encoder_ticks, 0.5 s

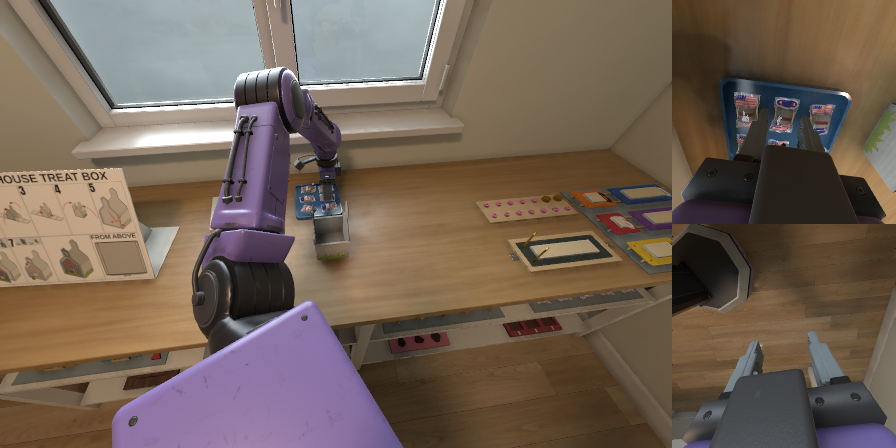R joints 126 76 71 126 -33 -121 21, 390 -286 218, 0 0 -100, 94 -34 0, 60. L joints 138 45 -26 75 1 -56 -53, 418 639 39, -1 0 -100, -47 -88 0, 39. Torso joints 669. Base. Head 58 49. Camera 92 66 623, 35 56 -75, 84 -54 0
3481,2910,2850,3483,1676,673,2289,60,3617,2561,1752,2905,2057,1409,1442,39,669,0,0,2048,2704,2604

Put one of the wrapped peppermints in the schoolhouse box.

3481,2910,2850,3483,1676,673,2289,60,3585,2573,1772,2894,2050,1429,1430,39,669,0,0,2048,2703,2604
